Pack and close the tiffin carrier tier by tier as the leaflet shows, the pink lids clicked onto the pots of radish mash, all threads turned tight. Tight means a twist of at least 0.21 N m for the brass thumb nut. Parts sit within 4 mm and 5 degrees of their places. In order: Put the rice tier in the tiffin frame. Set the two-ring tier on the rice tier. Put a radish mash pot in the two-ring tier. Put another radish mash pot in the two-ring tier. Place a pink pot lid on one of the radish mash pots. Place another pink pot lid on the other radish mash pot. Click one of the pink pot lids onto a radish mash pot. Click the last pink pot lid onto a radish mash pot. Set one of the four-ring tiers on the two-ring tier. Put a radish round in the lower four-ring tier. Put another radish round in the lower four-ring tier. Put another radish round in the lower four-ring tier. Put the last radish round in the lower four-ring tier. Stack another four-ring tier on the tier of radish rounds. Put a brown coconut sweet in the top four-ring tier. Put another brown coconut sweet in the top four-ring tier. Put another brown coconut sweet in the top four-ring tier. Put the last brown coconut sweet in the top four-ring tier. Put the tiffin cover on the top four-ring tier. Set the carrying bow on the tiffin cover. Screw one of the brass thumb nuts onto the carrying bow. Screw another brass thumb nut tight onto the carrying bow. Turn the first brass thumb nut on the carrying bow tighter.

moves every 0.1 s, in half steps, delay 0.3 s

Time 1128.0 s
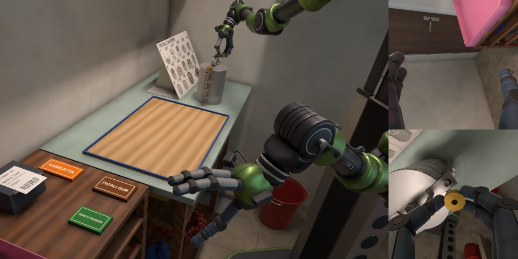C529 R548608649500600500577500564020t500481645i512518646m488519646e582550576 L508593342413534464531594513126t500575645i512426647m488426647e623596390

R488498501
R488498501502498502500
R490498501
R490500501
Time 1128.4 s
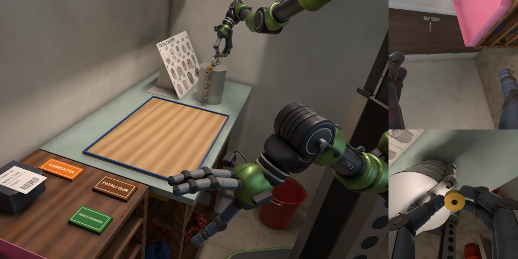C529 R547608649500600500577500564020t500481645i512518646m488519646e581549577 L508593342413534464531594513126t500575645i512426647m488426647e623596390

R492504500
R496508498
R500510498
R502510498
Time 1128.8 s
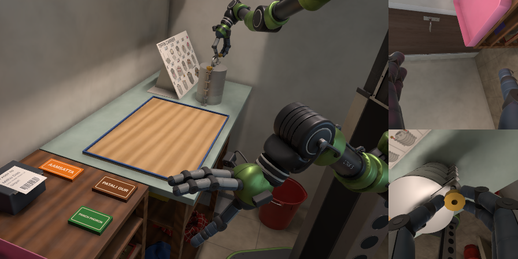C529 R545608649500600500576500565020t500481645i512518646m488519646e580547577 L508593342413534464531594513126t500575645i512426647m488426647e623596390

R502510498
R504512498
R504512498
R504512498
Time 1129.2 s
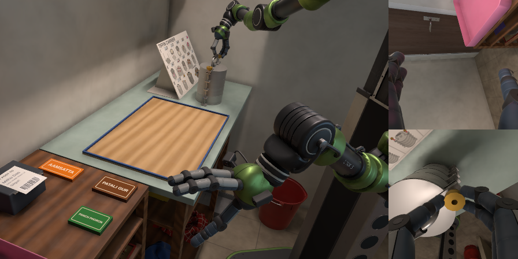C529 R543610650500600500576500565020t500481645i512518646m488519646e579546578 L508593342413534464531594513126t500575645i512426647m488426647e623596390

R502512498
R502510498
R502508498
Rt500512496i500492498m500488496
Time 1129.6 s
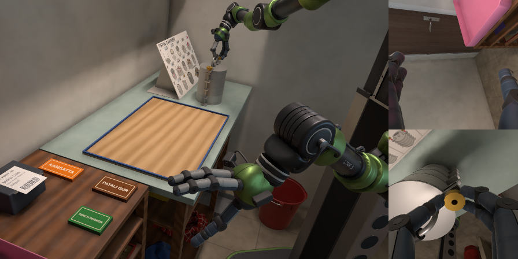C529 R543613650500600500576500565020t500481645i512518646m488519646e579545578 L508593342413534464531594513126t500575645i512426647m488426647e623596390

R502498498
hold
R502498498
hold
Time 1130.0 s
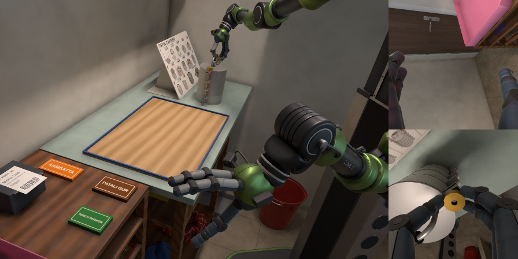C529 R544614650500600501576500565020t500481645i512517646m488519646e579544579 L508593342413534464531594513126t500575645i512426647m488426647e623596390

hold
hold
R504498498500508500500
R506498498500520500500t500509497i500494498m500490496
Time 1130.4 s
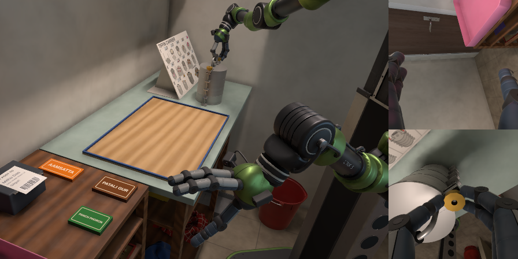C529 R544614650500600500576500565020t500481645i512518646m488519646e579545578 L508593342413534464531594513126t500575645i512426647m488426647e623596390

R506498500500556500500i500495499m500491497
R506500500500594500500t500508498i500496499m500492497
R504500498500622500500
R504498498500634502500
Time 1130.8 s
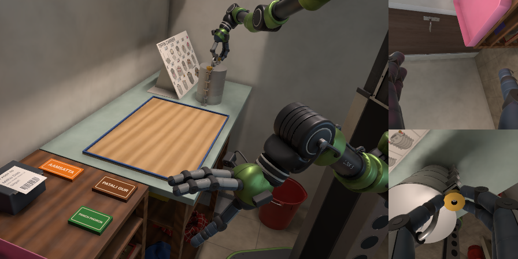C529 R544614650500600500580500559021t500480645i512517646m488518646e580547577 L508593342413534464531594513126t500575645i512426647m488426647e623596390

R504498498500638502500t500508497i500497499m500493498
R502500498500638502500
R502498498502638502500m500494498
R502498498502630502500t500506498i500498499m500495498
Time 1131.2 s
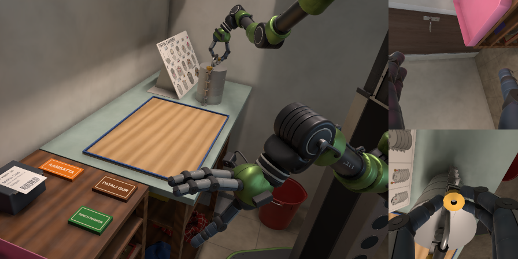C529 R544614650501600500600499506021t500480645i512517646m488518645e583562567 L508593342413534464531594513126t500575645i512426647m488426647e623596390

R502498498502588502500t500502500i500499500m500498500
R502498498502534500500t500499500i500501500m500501500
R502498498502466500500t500498500i500502500m500502500
R502500498502412500500t500497500i500503500m500502500
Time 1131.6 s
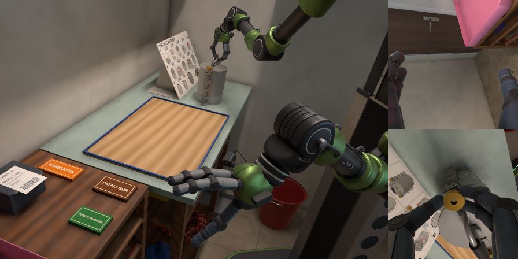C529 R544614650500600499569499428021t500480645i512518646m488519646e582572557 L508593342413534464531594513126t500575645i512426647m488426647e623596390

R502500500500380500500m500502500
R502498500500368502500m500501500
R502496500500364502500
R502494498500364504500i500502500m500501500
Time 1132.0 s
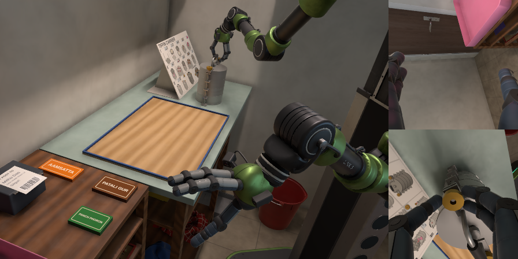C529 R544614650501600500582499443027t500476645i512520646m488521646e582572557 L508593342413534464531594513126t500575645i512426647m488426647e623596390

R500494498500366504500
R500494498498374502500t500502500i500498500m500499500
R500494496498412502500i500498500m500499500
R502492496498460502500t500512496i500491498m500492498
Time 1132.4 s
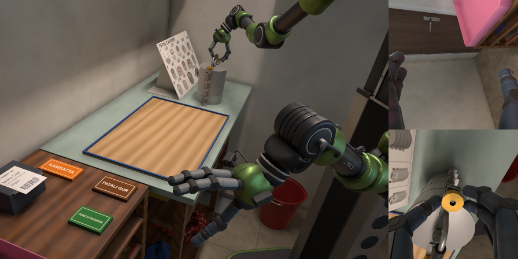C529 R544614650502600500600498508029t500476645i512521646m488521646e583562567 L508593342413534464531594513126t500575645i512426647m488426647e623596390

R504494496500526500500t500523490i500483494m500483494
R504496498500580500500t500529485i500478490m500478491
R504496498500616500500t500523489i500483493m500482493
R504494498500632502500
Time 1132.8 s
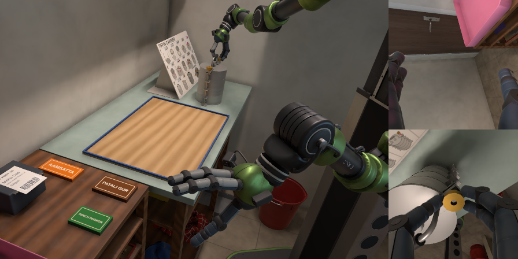C529 R544614650500600500581500559022t500479644i512518646m488519645e580547577 L508593342413534464531594513126t500575645i512426647m488426647e623596390

R504494498502638502500t500522491i500484494
R504494498502640502500m500483494
R504494498502640502500
R504494498502636502500t500519492i500487495m500486495
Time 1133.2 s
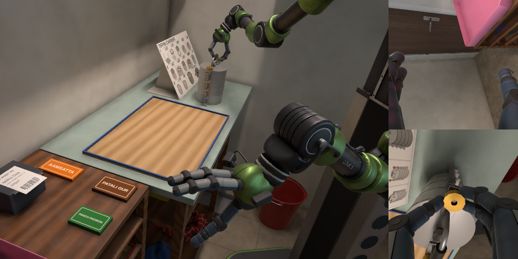C529 R544614650501600499600499500019t500481643i512516645m488518645e582561568 L508593342413534464531594513126t500575645i512426647m488426647e623596390

R502494498504598502500t500508497i500494498m500494498
R502494498504546502500t500499500i500501500m500501500
R502494498504478502500t500498500i500502500m500502500
R502494498502422500500
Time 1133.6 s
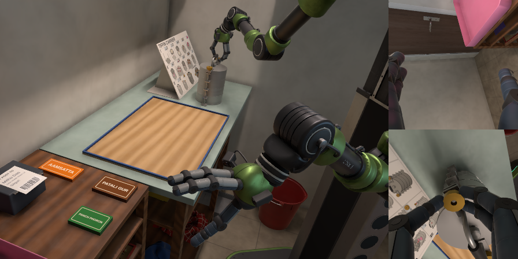C529 R544614650501600498571498430020t500480644i512516645m488518645e582571558 L508593342413534464531594513126t500575645i512426647m488426647e623596390

R502496500500386500500
R502496500500370502500
R500498498500364502500
R502496498500364504500t500502499
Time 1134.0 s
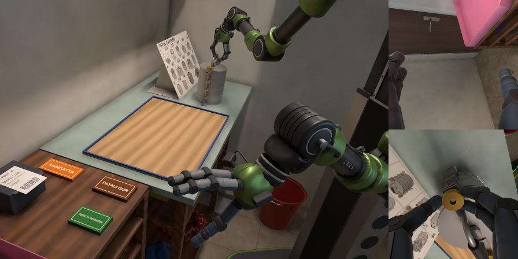C529 R544614650501600500580499440025t500477644i512518645m488519645e582572557 L508593342413534464531594513126t500575645i512426647m488426647e623596390

R502496498498366504500
R502494498498370502500t500499501i500502501m500502501
R502494498498402502500t500504500i500497500m500497500
R502494496498450502500t500517494i500487496m500487496
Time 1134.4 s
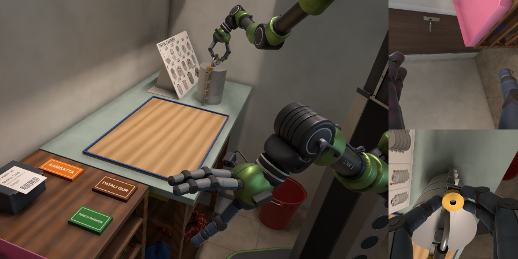C529 R544614650501600500599498514025t500477644i512519645m488520645e583563567 L508593342413534464531594513126t500575645i512426647m488426647e623596390

R502496496500514502500t500529487i500478491m500478491
R504496498500572500500t500528485i500479490m500477490
R504496498500610500500t500527487i500479491
R504496498500630500500t500525489i500481492m500479492
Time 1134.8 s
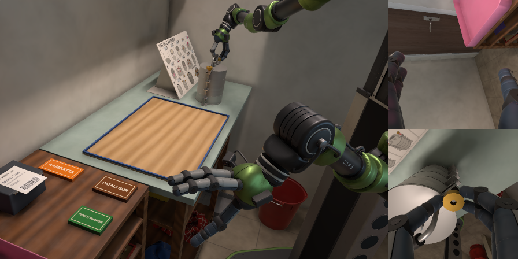C529 R544614650500600500580500560022t500479644i512517645m488518646e580547577 L508593342413534464531594513126t500575645i512426647m488426647e623596390

R504494498502636502500t500524490i500482493m500480493
R504494498502638502500t500523490m500481493
R502496498502638502500i500483494
R502496498502638502500t500520492i500485495m500484494
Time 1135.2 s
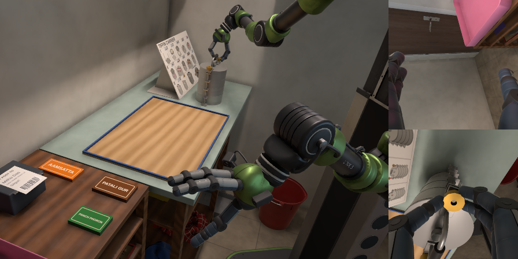C529 R544614650502600499600498504019t500480643i512516645m488517645e582560569 L508593342413534464531594513126t500575645i512426647m488426647e623596390

R502494498504608502500t500510497i500493498m500492498
R500494498504558502500t500499500i500500499m500500501
R502496498504492502500t500499500i500501500m500501500
R502496498502432500500t500499499i500502499m500501499
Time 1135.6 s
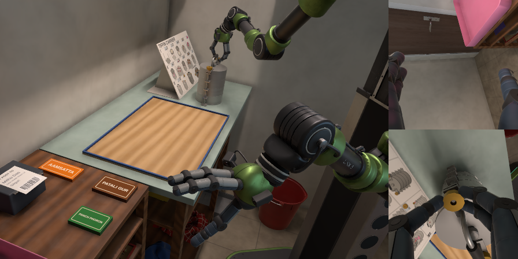C529 R544614650501600498573498432020t500480644i512516646m488517646e582571558 L508593342413534464531594513126t500575645i512426647m488426647e623596390

R502498500500390500500m500501499
R502498500500370502500
R500498500500364502500t500501500
R502496498500364504500
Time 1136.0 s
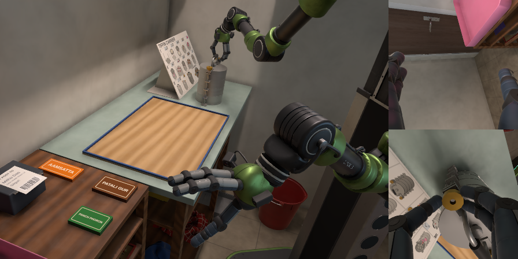C529 R544614650501600500578499437024t500477644i512518646m488519646e582573556 L508593342413534464531594513126t500575645i512426647m488426647e623596390

R502494498500366504500
R502494498498370502500i500499500
R500494498498390502500
R500494496498430502500
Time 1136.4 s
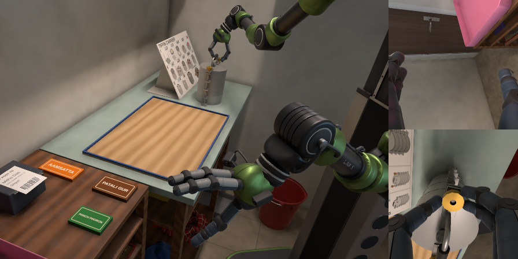C529 R544614650502600500600498500025t500477644i512519645m488520646e583563566 L508593342413534464531594513126t500575645i512426647m488426647e623596390

hold
hold
hold
hold
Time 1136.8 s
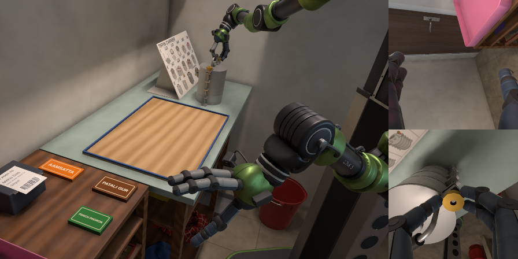C529 R544614650501600500580499561025t500477644i512518645m488520646e580547577 L508593342413534464531594513126t500575645i512426647m488426647e623596390

R504496498500506500500t500500502i500503502m500499501
R504496498500518500500t500502502
R504496500502556500500
R502498500502594500500t500505499i500495499m500496499
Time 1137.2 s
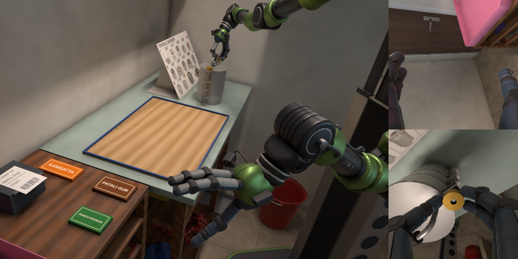C529 R544614650500600500577500564025t500477644i512518645m488520646e579545578 L508593342413534464531594513126t500575645i512426647m488426647e623596390

R502498498500622500500t500515494i500487496m500488496
R502498496500632502500t500522490i500482493m500483493
R502496498500636502500t500516493i500489496m500487495
R502496498502636502500t500513495i500490497m500489496
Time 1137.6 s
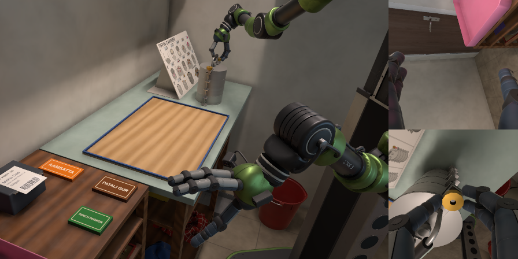C529 R544614650501600500594499533023t500478646i512518646m488519647e581554573 L508593342413534464531594513126t500575645i512426647m488426647e623596390

R502496498502636502500t500511496i500492497m500490497
R502496498502628502500t500508497i500494498m500492498
R502494498502586502500t500503499i500498499m500497499
R500496500502532500500t500499500i500501500m500501500
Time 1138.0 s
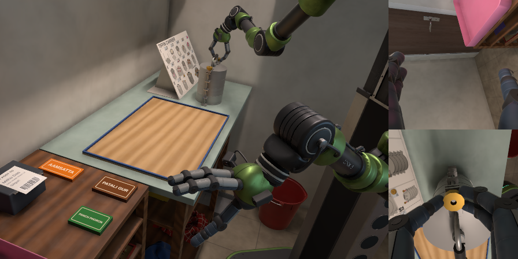C529 R544614650501600499590498457020t500480644i512516646m488517646e583568562 L508593342413534464531594513126t500575645i512426647m488426647e623596390

R500496500502464500500t500498500i500502500m500502500
R502496498502412500500t500498500i500502500m500502500
R502498498500380500500
R502498500500368502500
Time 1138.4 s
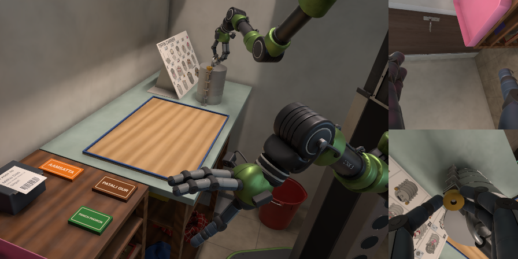C529 R544614650500600499563499422023t500478645i512517646m488519646e582573556 L508593342413534464531594513126t500575645i512426647m488426647e623596390

R502496500500364502500
R502496498500364502500i500503500m500502500
R502494498500364502500t500501500
R500496496498372502500t500498501i500499501m500498500
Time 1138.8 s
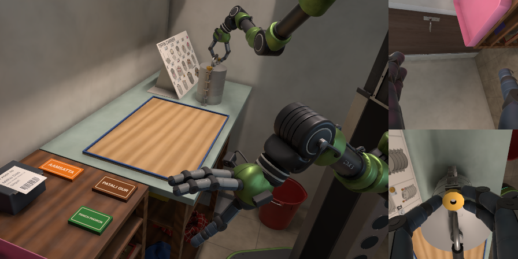C529 R544614650502600500598498479026t500476645i512519646m488521646e583568562 L508593342413534464531594513126t500575645i512426647m488426647e623596390

R502494496498412504500t500506499i500494499m500494499
R502494494498464502500t500518493i500485495m500485495
R502496496500530502500t500529486i500477490m500477490
R502496498500584500500t500524489i500482493m500481492
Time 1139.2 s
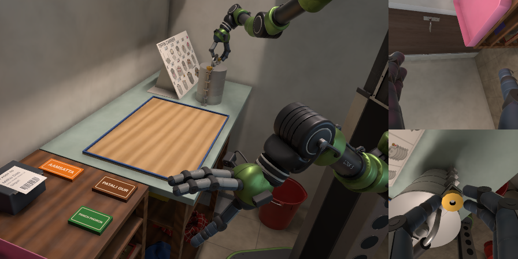C529 R544614650501600501585498552028t500475645i512521647m488521646e581553574 L508593342413534464531594513126t500575645i512426647m488426647e623596390

R504496500500618500500t500518493i500486495m500484494
R504494498500632502500t500518493
R504496498500638502500
R502496498502638502500
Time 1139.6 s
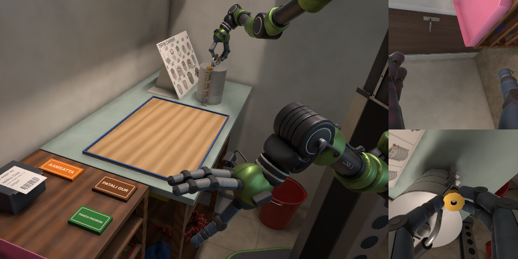C529 R544614650501600500590499544019t500480643i512516645m488517645e581554573 L508593342413534464531594513126t500575645i512426647m488426647e623596390

R502496498502638502500
R502494498502632502500t500515495i500489497m500488496
R502494500504592502500t500506499i500496499m500495499
R502494500504540502500t500499500i500501500m500501500
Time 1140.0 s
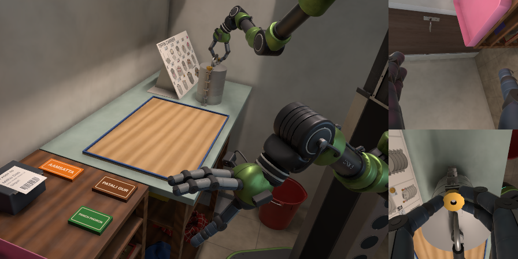C529 R544614650502600499591498459019t500480644i512516645m488517645e583568562 L508593342413534464531594513126t500575645i512426647m488426647e623596390

R502496500502472500500t500498500i500502500m500502500
R502498498500416500500
R502498498500382500500
R502498500500368502500
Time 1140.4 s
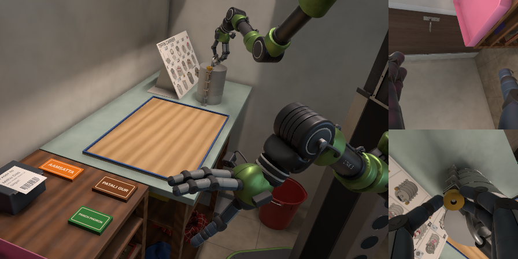C529 R544614650500600499563499422022t500479644i512517646m488518646e582573556 L508593342413534464531594513126t500575645i512426647m488426647e623596390

R500496500500364502500t500501499
R502496500500364502500
R502494498500364504500
R502494496498370504500t500497502i500500501m500499501
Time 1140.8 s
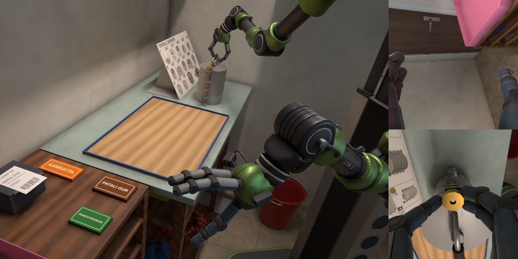C529 R544614650502600499597498477025t500477644i512519646m488519646e583568562 L508593342413534464531594513126t500575645i512426647m488426647e623596390

R502494496498408504500t500507499i500494499m500494499
R502494494498458502500t500520493i500484494m500484494
R502496496500524500500t500529486i500478490m500478490
R502496498500580500500t500522491i500483493m500482493
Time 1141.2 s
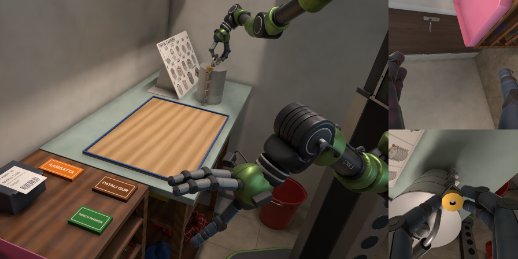C529 R544614650501600501586499551026t500475645i512518646m488519646e581553574 L508593342413534464531594513126t500575645i512426647m488426647e623596390

R502496498500616500500t500520492
R504496498500632502500t500519493i500484494m500483494
R502496498502636502500t500520492m500482493
R502496498502638502500t500519492m500483493
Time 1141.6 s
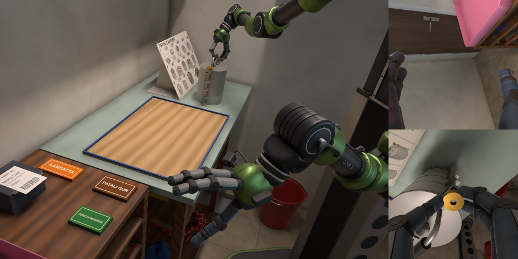C529 R544614650501600500589499545019t500480644i512515645m488517646e581553574 L508593342413534464531594513126t500575645i512426647m488426647e623596390

R502496498502638502500t500518493i500486495m500485494
R502496500502634502500t500515495i500488496m500487496
R500496500502596502500t500506498i500495498m500495498
R500496500502544502500t500499500i500501500m500501500
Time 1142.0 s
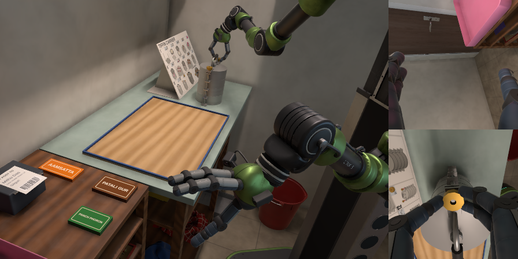C529 R544614650501600499592498460020t500479644i512515645m488517646e583568562 L508593342413534464531594513126t500575645i512426647m488426647e623596390

R500496500502476500500t500498500i500501500m500501500
R502496498502420500500t500498500i500501500m500501500
R502498498500384500500
R502498500500368502500
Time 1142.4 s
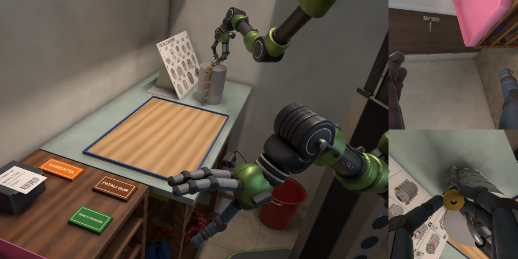C529 R544614650500600499563499422023t500478644i512517646m488519646e582573556 L508593342413534464531594513126t500575645i512426647m488426647e623596390

R502498498500362502500i500499499m500500499
R502496498500362502500
R502494498500366502500t500501500
R500494498498370502500
